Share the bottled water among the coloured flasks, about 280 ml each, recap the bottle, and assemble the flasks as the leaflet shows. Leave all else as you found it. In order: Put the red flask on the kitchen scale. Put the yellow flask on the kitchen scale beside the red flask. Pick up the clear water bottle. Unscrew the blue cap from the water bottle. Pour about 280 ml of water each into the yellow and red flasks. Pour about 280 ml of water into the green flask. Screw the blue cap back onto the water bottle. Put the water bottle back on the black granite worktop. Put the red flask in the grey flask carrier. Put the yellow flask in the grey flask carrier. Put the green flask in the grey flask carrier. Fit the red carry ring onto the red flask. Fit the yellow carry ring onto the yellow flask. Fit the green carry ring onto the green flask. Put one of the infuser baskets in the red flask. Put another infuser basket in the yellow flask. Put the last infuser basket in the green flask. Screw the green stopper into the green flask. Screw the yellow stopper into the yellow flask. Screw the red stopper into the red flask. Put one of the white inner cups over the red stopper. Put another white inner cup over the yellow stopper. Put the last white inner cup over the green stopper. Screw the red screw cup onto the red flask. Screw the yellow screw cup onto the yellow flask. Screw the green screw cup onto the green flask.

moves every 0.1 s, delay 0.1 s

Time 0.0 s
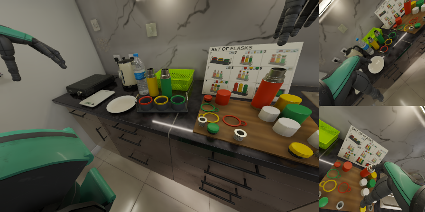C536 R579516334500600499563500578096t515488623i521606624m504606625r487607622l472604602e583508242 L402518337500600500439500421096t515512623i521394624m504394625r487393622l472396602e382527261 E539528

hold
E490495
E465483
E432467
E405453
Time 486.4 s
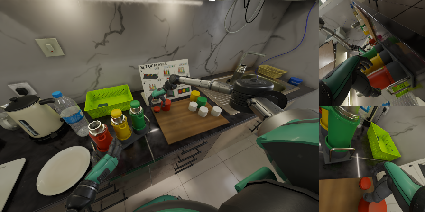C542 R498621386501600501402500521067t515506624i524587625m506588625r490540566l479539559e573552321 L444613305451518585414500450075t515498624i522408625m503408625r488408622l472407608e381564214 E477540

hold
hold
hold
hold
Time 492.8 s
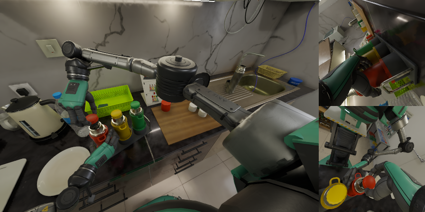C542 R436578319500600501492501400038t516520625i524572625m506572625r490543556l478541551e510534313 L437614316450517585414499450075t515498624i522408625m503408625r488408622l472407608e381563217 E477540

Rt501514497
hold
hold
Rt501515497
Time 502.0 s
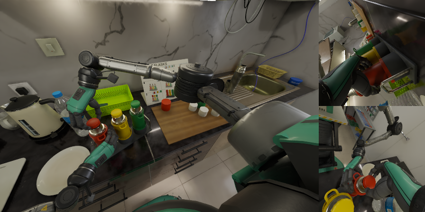C542 R436584318500600502436501423037t515521624i524572625m507573625r490541563l479539557e533541323 L437613316450517585414499450061t515492624i521416625m504415625r487415621l473416609e381562218 E477540

R500499500500551501500t502522495i498488498m499488497l500500498e538483507
R500499499500548501500t501517496i498490498m500490497r500500497l500500498
R500500499500545501500t501513497i499492498m500492498l500500498
R500500499499544501500t501510499i499494499m500494499r500501497l500501498
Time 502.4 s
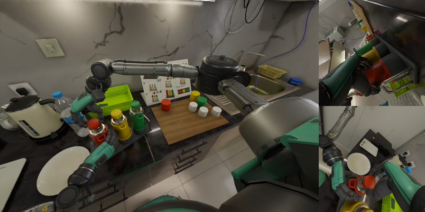C542 R436584318500600501401501485038t515520624i524573625m506573625r490540560l479540554e544533325 L437613316450517585414499450061t515491624i521416625m504415625r487415621l473416609e381563218 E477540

R500500500499545501500t501509499i499495499l500501498
R500500500500548501500t501514498i499493499m500492498
R500500500500551500500t501516497i499491499r500501498l500501499
R500500500500553500500l500501499
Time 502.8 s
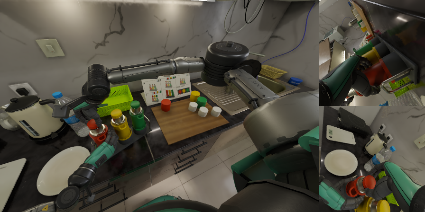C542 R436584318500600501414499550038t516520625i524573625m506573626r490541557l478541552e540527324 L437613316450517585414499450061t515491624i521416625m504415625r487415621l473416609e381563218 E477540

R500500500500554500500
R500500500500555500500t501514497i499493498r499501499
R499500500500556500500t500512498m500493498e451500482
R500500500500556500500t500510498i499495498m500494498
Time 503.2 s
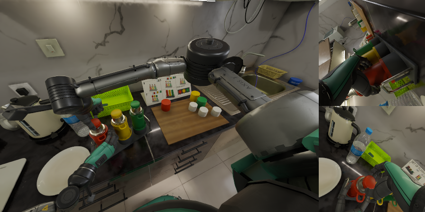C542 R436585318499600500475499597038t515519625i524572626m506572626r490542556l478542551e522527319 L437613316450517585414499450061t515491624i521416625m504415625r487415621l473416609e381563218 E477540

R500500499500551499500t501512498i499495499
R500499499500533499500t502516497i499494499m500493498 Lt500469495i499516498r501505500l499502500
Rt502520496i499491499m500491498
Rt502521495i499490498m500490497
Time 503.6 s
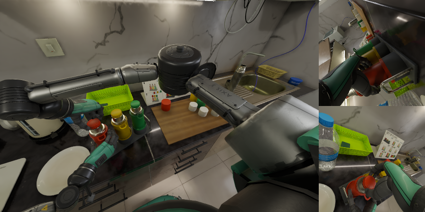C542 R436584318499600501534499594038t515519624i524572625m506572625r490543556l478542551e511529313 L437613316450517585414499450061t515491624i521416625m504415625r488415621l472416609e381562218 E477540

Lt500470495l500503501
Rt502518496i499492498m500492497
R500499499t501516497m500492498
Rt501515497i499493498m500493498 Li500515499m501508499r501504500l500502500
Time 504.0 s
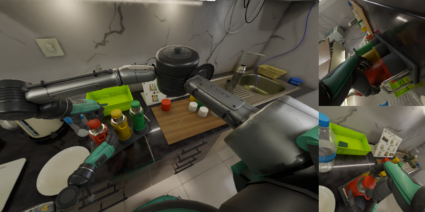C542 R436584318499600501534499594038t515519624i524572625m506572625r490543556l478542551e510529313 L437613316450517585414499450061t515491624i521416625m504415625r488415621l472416609e381562218 E477540

Rt501514498i499493499
Rt501509499i499496499m500496499
Rt500501500i500499500m500499500
R500498500t500499500i500501500m500501500
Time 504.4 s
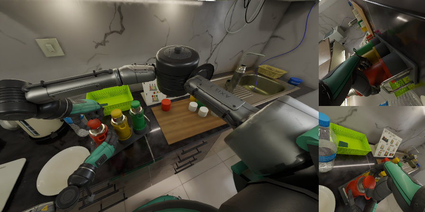C542 R436584318500600501534499594039t515519625i524572625m506573626r490543556l478542551e511529313 L437613316450517585414499450061t515491624i521416625m504415625r488415622l472416609e381562218 E477540

Rt500499500i500501500m500501500
Rt500498500i500502500m500502500
Rt500498500i500503500m500502500
R500499499500492500500t500494500i500507500m500507500r500499502l500499502
